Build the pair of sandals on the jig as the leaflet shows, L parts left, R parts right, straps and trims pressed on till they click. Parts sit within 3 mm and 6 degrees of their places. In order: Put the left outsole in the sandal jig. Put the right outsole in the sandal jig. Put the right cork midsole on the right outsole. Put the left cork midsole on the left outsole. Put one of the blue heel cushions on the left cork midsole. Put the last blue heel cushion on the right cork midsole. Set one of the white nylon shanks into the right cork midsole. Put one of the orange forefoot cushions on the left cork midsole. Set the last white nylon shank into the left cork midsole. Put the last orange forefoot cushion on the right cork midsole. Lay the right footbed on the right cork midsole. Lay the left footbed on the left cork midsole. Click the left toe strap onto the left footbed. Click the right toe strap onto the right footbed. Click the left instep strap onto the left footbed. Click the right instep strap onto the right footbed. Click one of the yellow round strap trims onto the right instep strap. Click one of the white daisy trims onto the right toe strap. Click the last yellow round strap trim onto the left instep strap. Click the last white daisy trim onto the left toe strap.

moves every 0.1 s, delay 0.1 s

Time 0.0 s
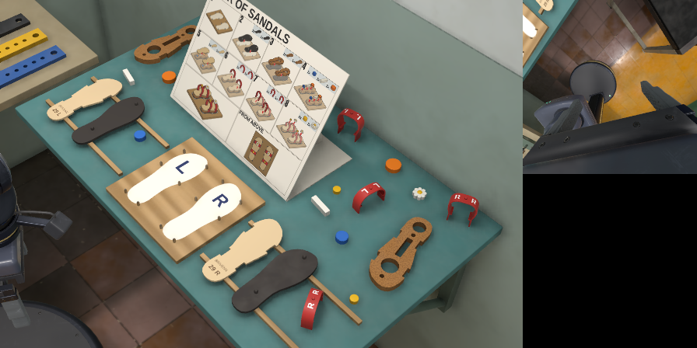C548 R413720395500600500523500403110e352645449

hold
B503498504
B511495516
B523490531
B534485545
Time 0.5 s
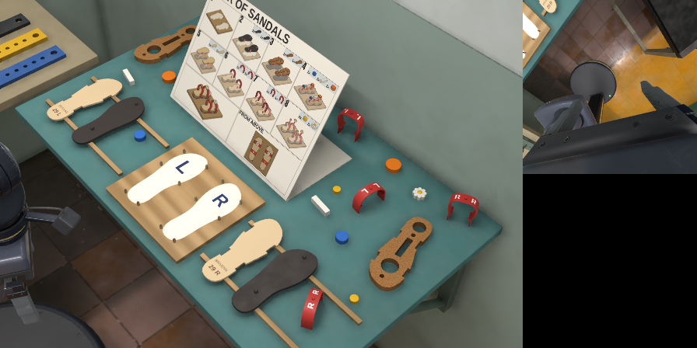C548 R417720397500600500527500404110e354645449

B542481556
B547479565
B550479570
B552478571
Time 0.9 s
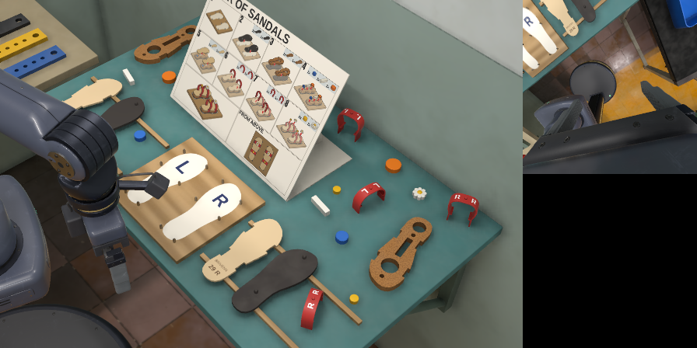C548 R450720412500600500546500411110e378645451

B550479568
B546480563
B539483553
B528487539
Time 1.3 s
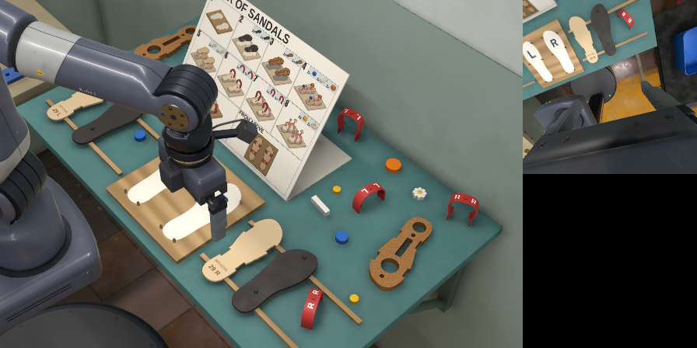C548 R475720431499600500560500420110e395645455

B517492524
B507497510
hold
hold
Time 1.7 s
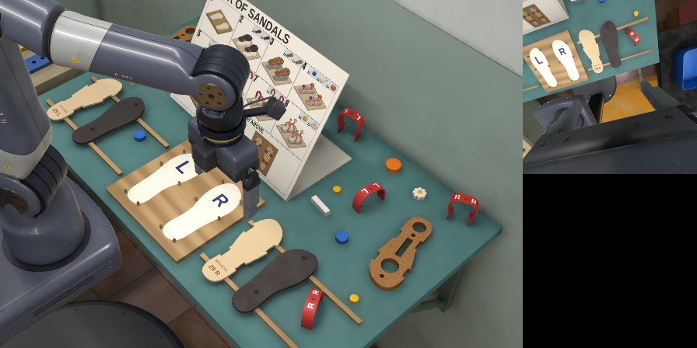C548 R482720438499600500565500424110e403645459

hold
hold
R502509500500500500460
R505520501500500500460
R509536501500500500460
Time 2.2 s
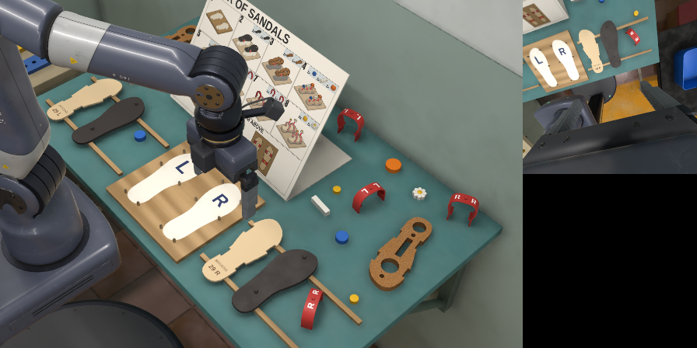C548 R483721438500600500565500424105e404645459

R512547501500500500464
R512553502
R512552502
R511552502
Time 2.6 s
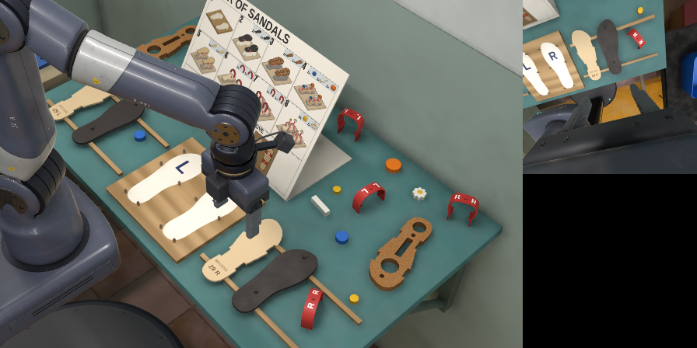C548 R488743439499600500565501424064e417647456

R511554502500499499500
R511554502
R511553502
R511552501500500500500
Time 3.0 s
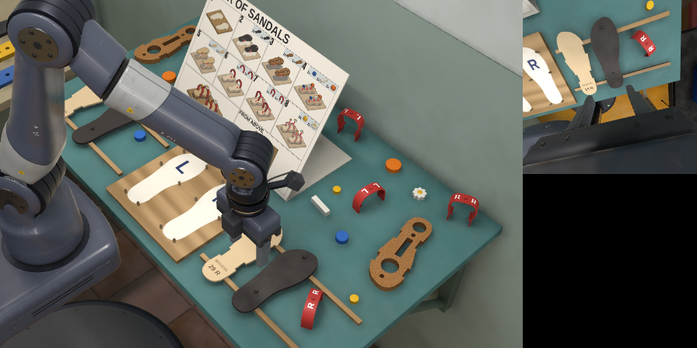C548 R492764439499600500566500425060e430651453

R510550501
R507538501
R504523501
R501510501
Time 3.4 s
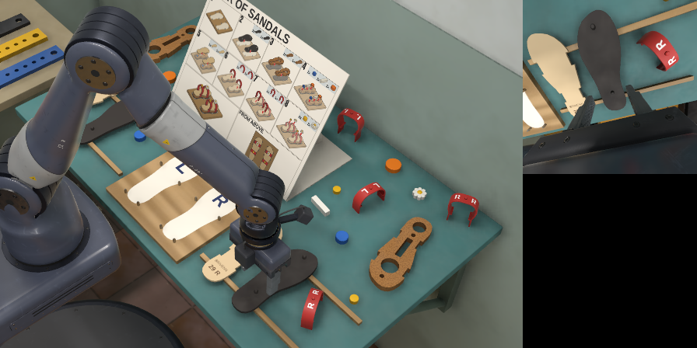C548 R496785440499600500566501425060e446660450

hold
hold
hold
hold
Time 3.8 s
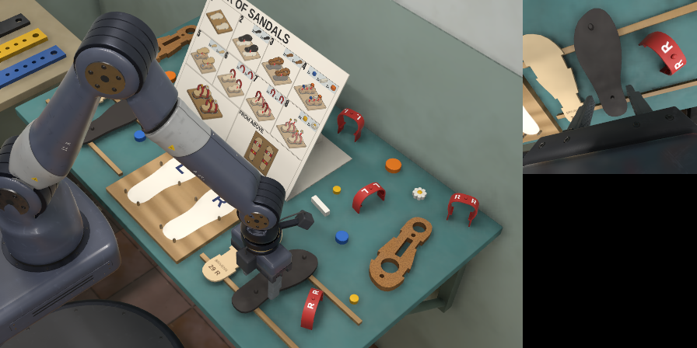C548 R497787440499600500566501425060e448661450

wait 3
R500505501500499500500
R500510501
R500511501
R500509500
R499505500
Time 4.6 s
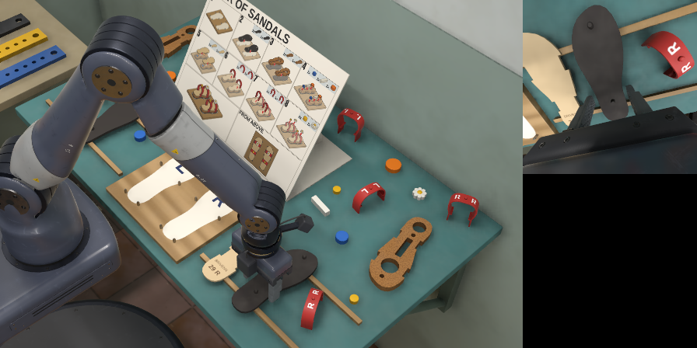C548 R497791440499600500566501425060e450663449

hold
hold
R500499500500500500484
hold
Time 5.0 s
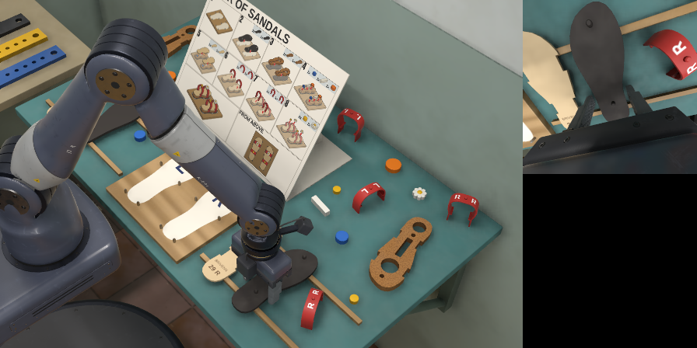C548 R497792440499600500566501425059e451664449

hold
hold
hold
hold
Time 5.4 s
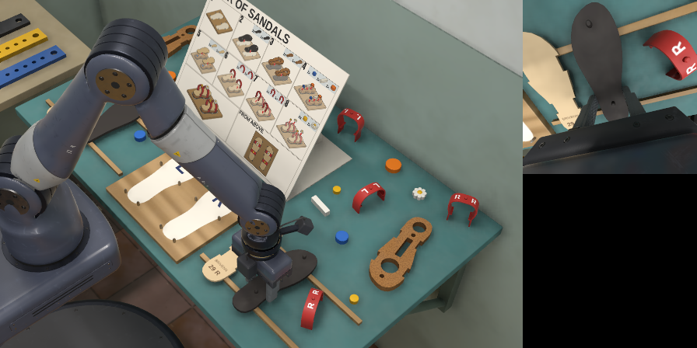C548 R497792440499600500566501425046e451664449

hold
R499491500500500500496
R497483503
R483481520
R467484538500500499500
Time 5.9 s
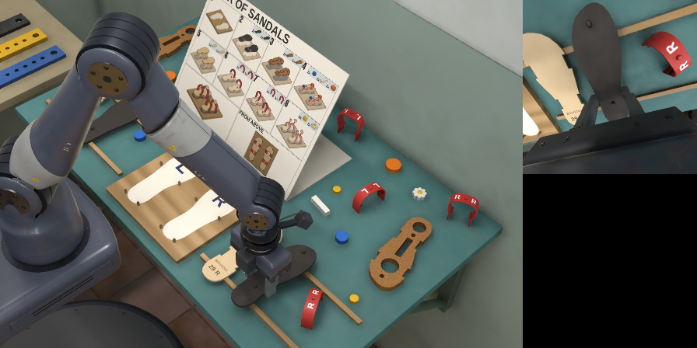C548 R494787444499600500566501425045e446660452

R459487547
R457489549501499499500
R458493548
R457495548
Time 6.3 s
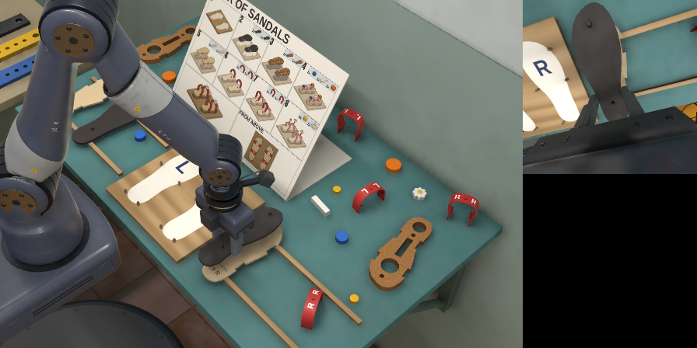C548 R478782462501600500567499426045e435653460

R457496548501500500500
R457498549502499500500
R457500549
R458502548
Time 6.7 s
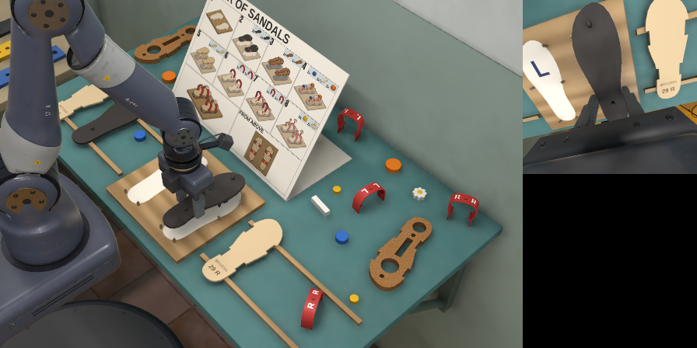C548 R460781483501600501568499426045e423649468

R458506549501500500500
R459509547
R472511531502500500500
R487511515
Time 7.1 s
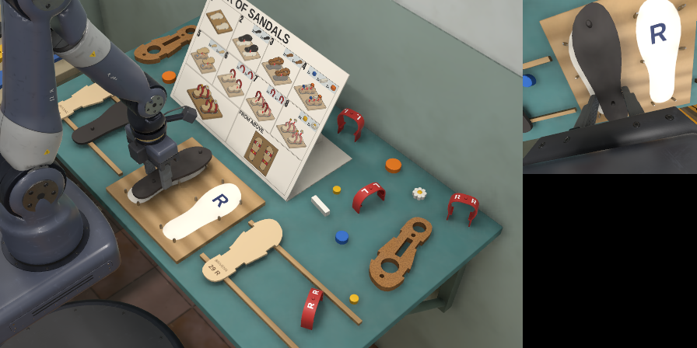C548 R443784502502600500568499426045e417649478

R496507505
hold
hold
R500500500
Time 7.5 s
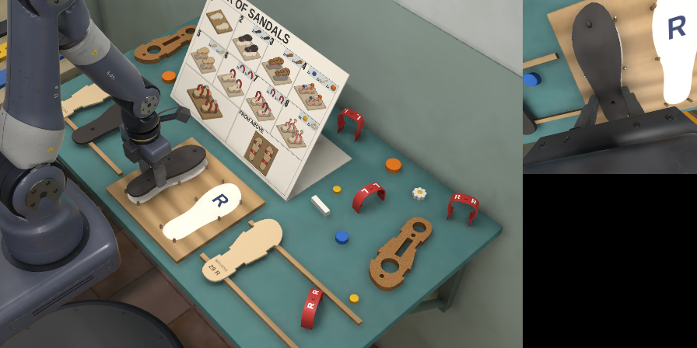C548 R441787504502600502568500426045e418650482

hold
R500503499500499500500
R500506498500499501500
R500507499
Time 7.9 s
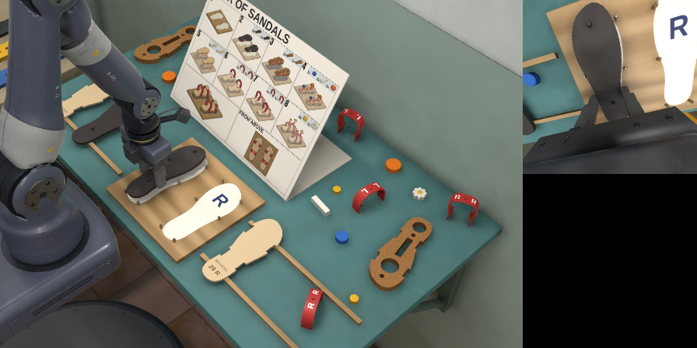C548 R441788504502600502568500427045e419650482

R500507500
R500506499
R500505499
hold
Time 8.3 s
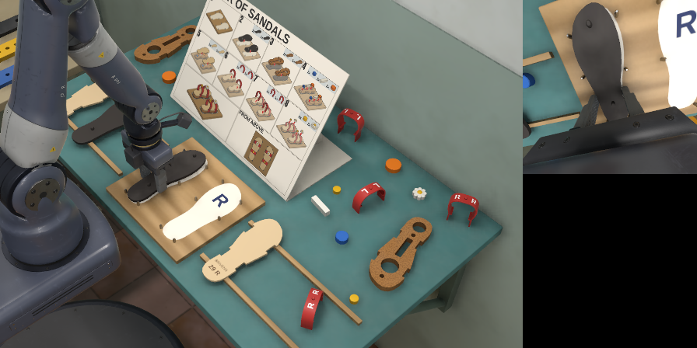C548 R441791504501600502568501427045e423652486

hold
hold
R500500500500500500514
hold
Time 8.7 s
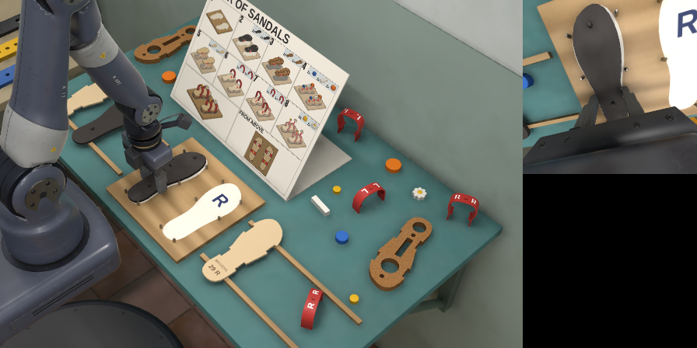C548 R441791504501600502568501427046e423652486

hold
hold
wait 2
R500490499
R497480502
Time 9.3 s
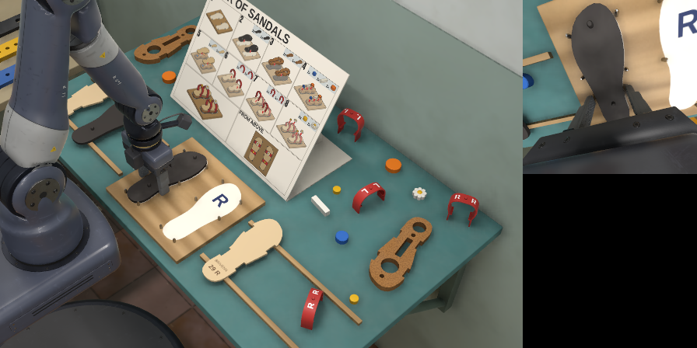C548 R441790504501600502568501427059e421651485

R484478518
R470483535
R462489544499501501500
R460494546499502501500
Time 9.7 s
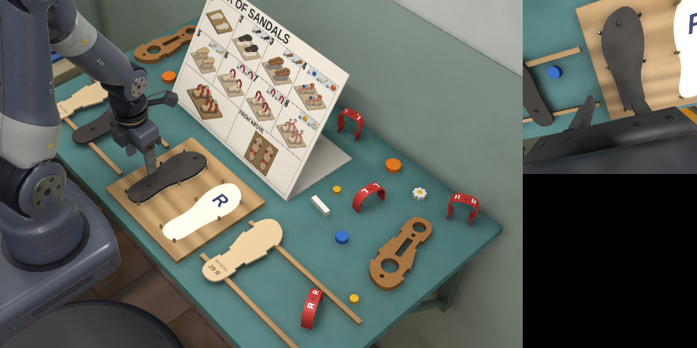C548 R433783514502600501568500427059e413649482

R461500545499502501500
R460503545
R461507544500502502500
R463511542
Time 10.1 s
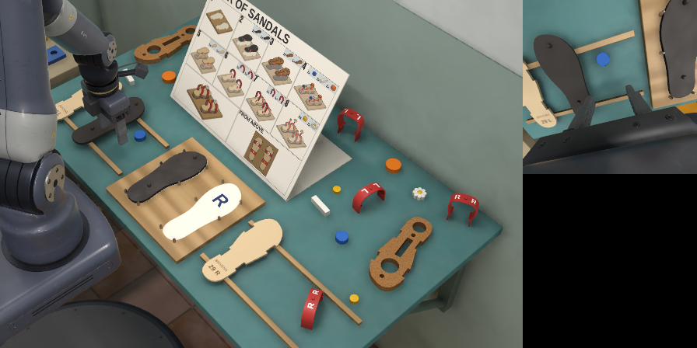C548 R416783534502600499566499425059e406651492

R472511531
R484509518
R493505508
R498502502500501501500
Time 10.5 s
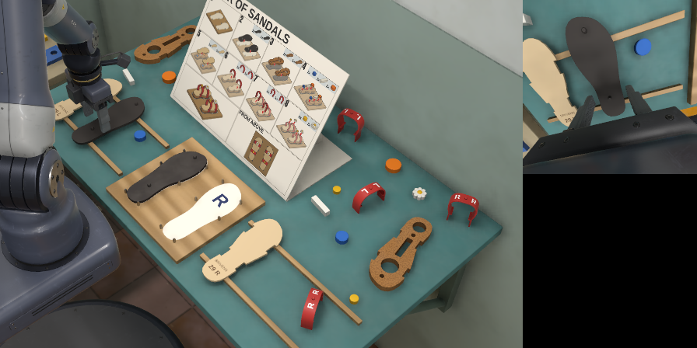C548 R406787546500600499565499424059e401656504

hold
hold
hold
hold
R501499498
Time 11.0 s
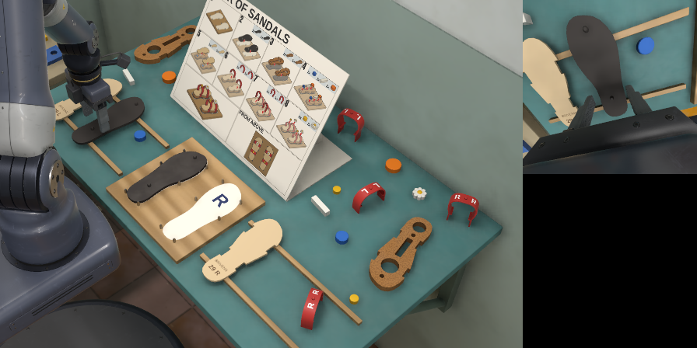C548 R406787546500600499565499424059e402656505

hold
hold
hold
R501506499
R502511498
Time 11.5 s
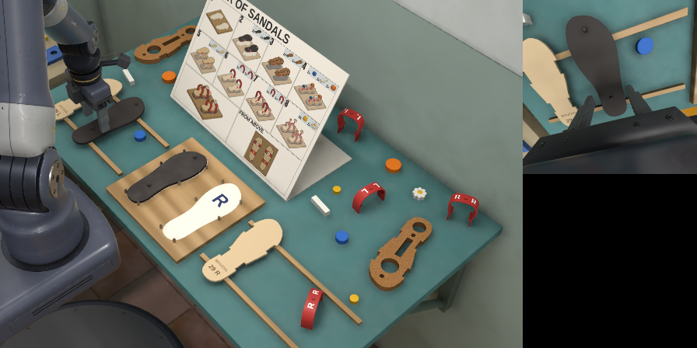C548 R406788546500600499565500424059e402656505

R501512499501499500500
R501509499
R500505499
hold
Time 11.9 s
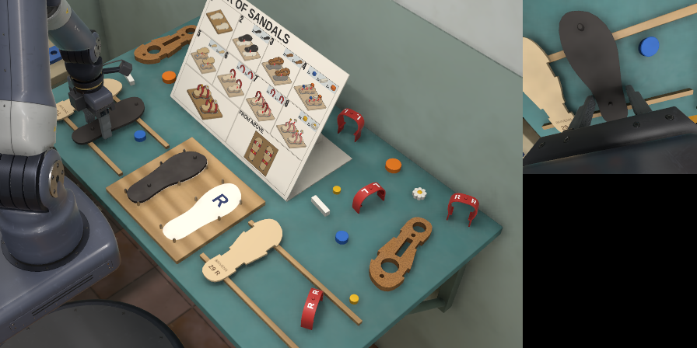C548 R407792546500600500565500424059e402658508

hold
R501499499500500500485
hold
hold
hold
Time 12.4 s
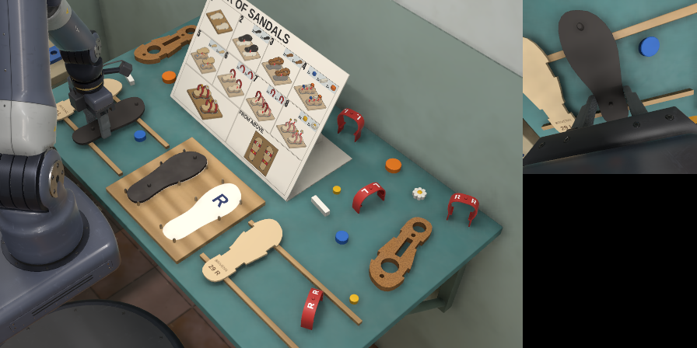C548 R407792546500600500565500424050e402658508

R500500499500500500493
hold
hold
R500491499
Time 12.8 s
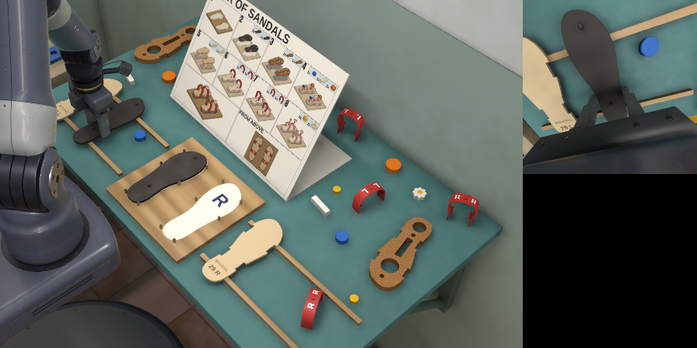C548 R407792546500600500565500424045e402658508

R503482496
R518480480500500500509
R534484461500501499500
R542487451501501499500
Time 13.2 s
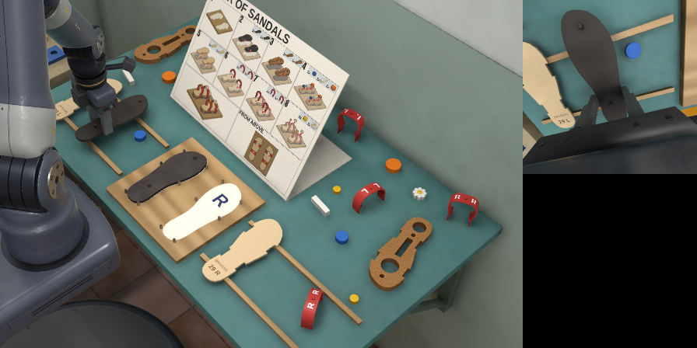C548 R411786540500600500565500424044e403655502

R544490449
R543493450
R544495450500501498507
R544497450
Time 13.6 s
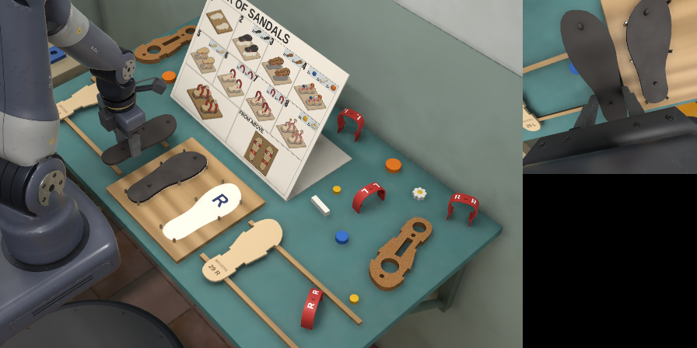C548 R429782518500600501565501424046e410649486

R544498448
R544500448500500498500
R544503449
R544507449500501499500
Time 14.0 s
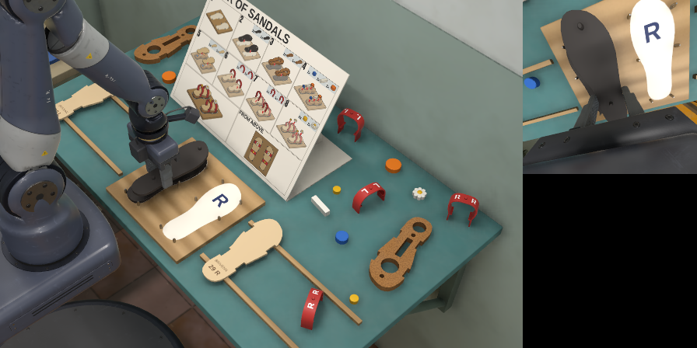C548 R450782494501600503564501423045e418648473

R540509452500501499500
R528511467
R514511484
R505507495
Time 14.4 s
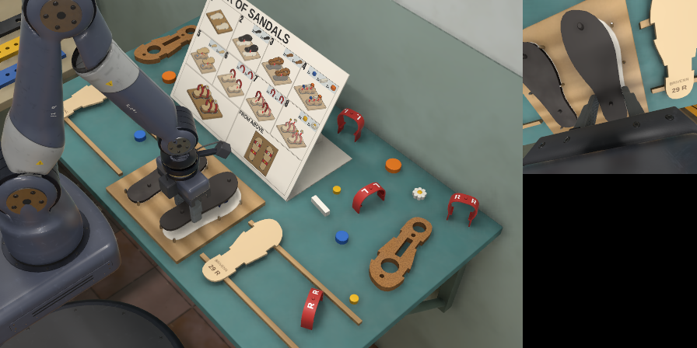C548 R461786480502600503563501423045e427650469

R501502499
hold
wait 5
R500500501
R499501501499500500500
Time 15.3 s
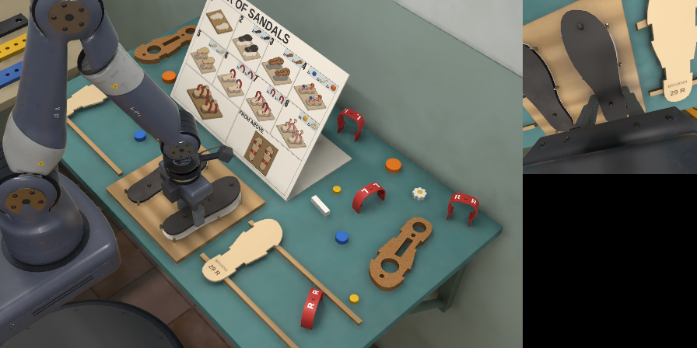C548 R462787480502600503563501423045e429651470

R499503500
R500504500
R500506499
R500507499
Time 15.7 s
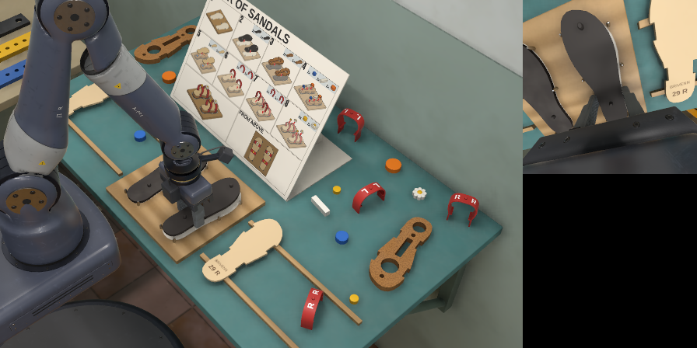C548 R462789480502600502563500423045e431652470

R500506500
R500505500
hold
hold
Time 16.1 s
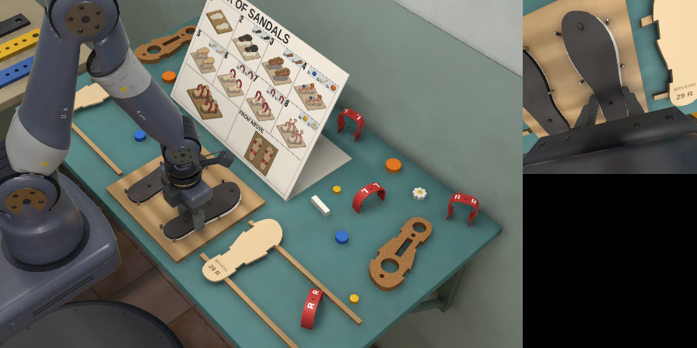C548 R462791480502600502563500423045e434653471

hold
R499500500500500500514
hold
hold
hold
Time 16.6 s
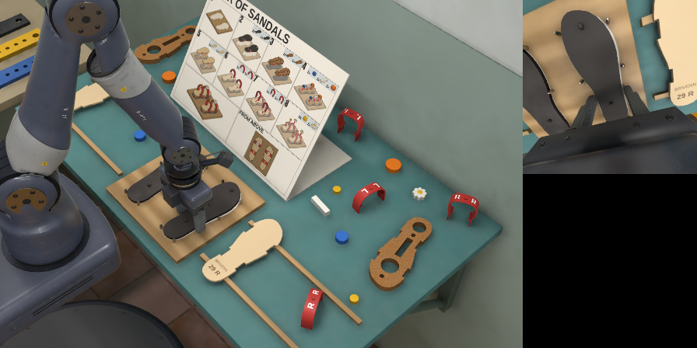C548 R462792480502600502563500423059e434653471

hold
hold
R500490499
R505481499500503500500
R528481497500516501500
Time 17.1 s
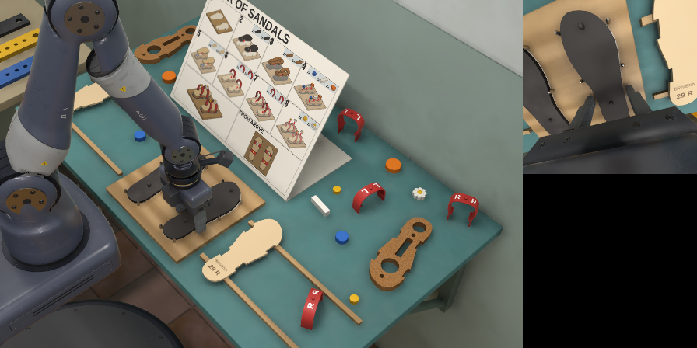C548 R462790480502600502563500423059e432653471

R551487494499530501492
R560492493499538502500
R558494493500542502500
R552496493500542501500
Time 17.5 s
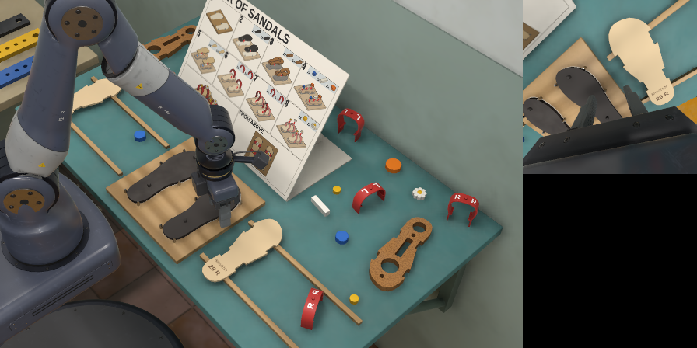C548 R480784478500600500529500404051e436654469

R551497494499543501500
R548499495500542501500
R547499495501542501500
R546499495501542501500
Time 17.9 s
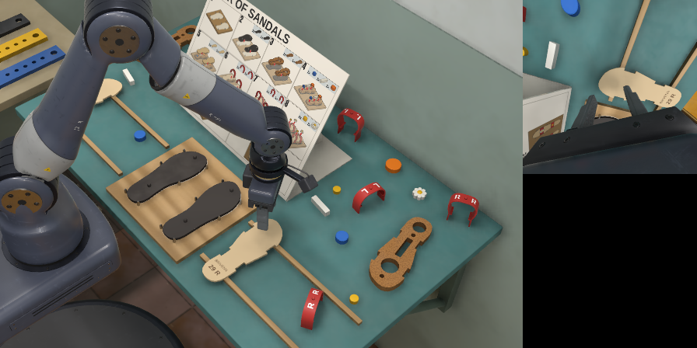C548 R502782475498600500466500406051e448661467

R545500495501542501500
R544501496501542501500
R545501495501542500500
R547502495501542500500
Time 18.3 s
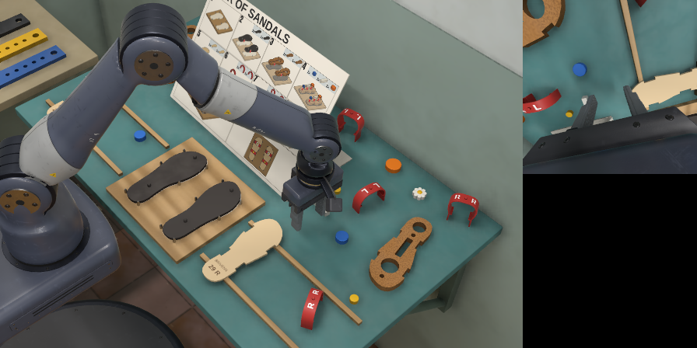C548 R525783473497600504413499451051e463673465

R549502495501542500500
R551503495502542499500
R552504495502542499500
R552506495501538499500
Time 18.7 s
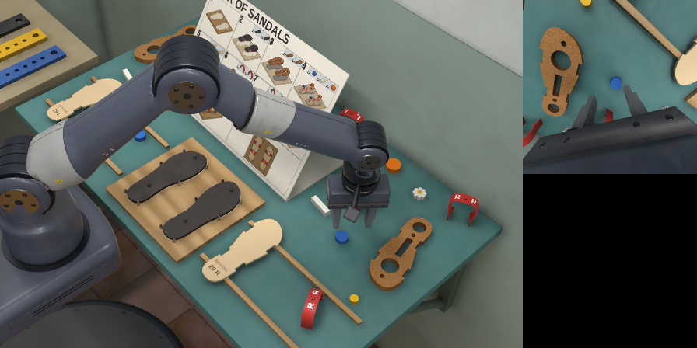C548 R544784471499600506400499505051e471684464

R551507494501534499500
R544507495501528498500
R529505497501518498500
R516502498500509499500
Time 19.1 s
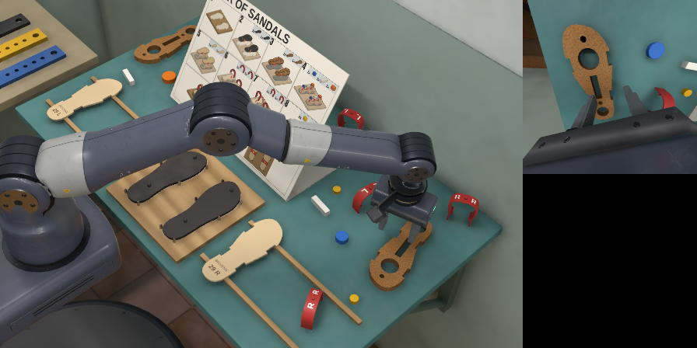C548 R567787468504600507417499556051e484710462

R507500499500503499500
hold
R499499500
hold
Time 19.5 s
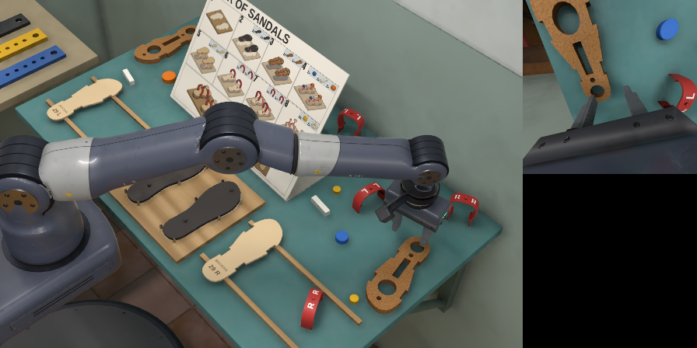C548 R571788468505600507420499561051e485714462

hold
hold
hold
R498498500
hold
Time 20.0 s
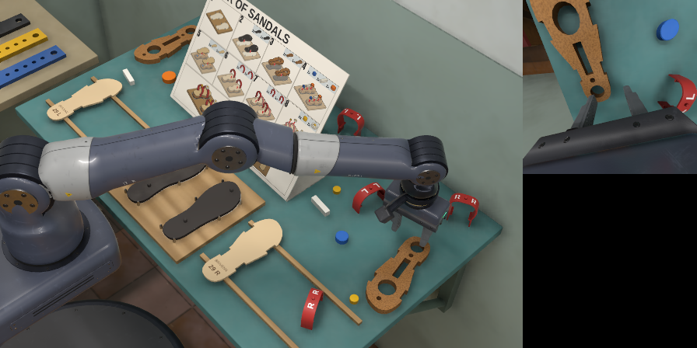C548 R570788468505600507420500560051e485714462

hold
hold
R497496491498500501500
R495493482497500502500
R495494480497500502500
